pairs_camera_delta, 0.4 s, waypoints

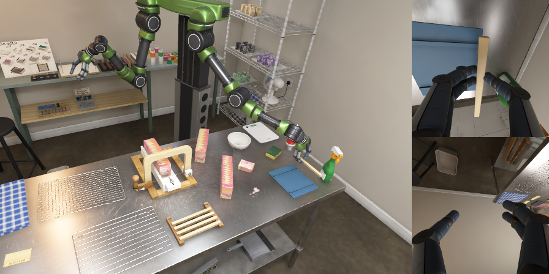R -762 -367 1617, -49 87 3, 74 44 -50, 79, tips 0 -48 146, 12 48 147, -12 48 147. L 553 129 1579, 17 80 57, 87 -39 29, 9, tips 0 13 144, 12 -13 146, -12 -12 147. Base. Camera 1078, 8 -81 -58

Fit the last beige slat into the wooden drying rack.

R: position x=+0 y=-8 z=-5 rotation rx=+0.0 ry=+0.0 rz=-0.1 grip=+1 thumb thumb_x=+0 thumb_y=+0 thumb_z=+0 index index_x=+0 index_y=+0 index_z=+0 middle middle_x=+0 middle_y=+0 middle_z=+0 | L: position x=-122 y=+10 z=-78 rotation rx=-1.3 ry=+15.4 rz=+10.9 grip=-9 thumb thumb_x=+0 thumb_y=-12 thumb_z=-5 index index_x=+0 index_y=+12 index_z=-5 middle middle_x=+0 middle_y=+13 middle_z=-6 | base forward=+0 left=+0 turn_left=+0.0
